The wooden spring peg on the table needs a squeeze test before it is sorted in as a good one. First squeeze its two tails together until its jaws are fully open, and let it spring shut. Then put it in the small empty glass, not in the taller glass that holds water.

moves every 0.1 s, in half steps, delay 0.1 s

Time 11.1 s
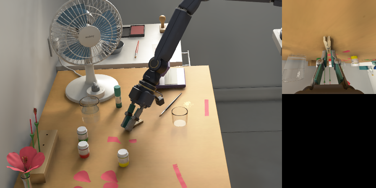C531 R473726580450575458564500423007e544630633

hold
hold
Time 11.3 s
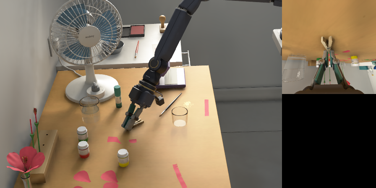C531 R473726580450575458564500423004e544630633

hold
hold
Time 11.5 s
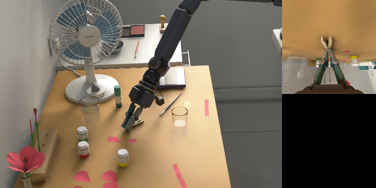C531 R473726580450575458564500423004e544630633

hold
hold
R500500500500500500519
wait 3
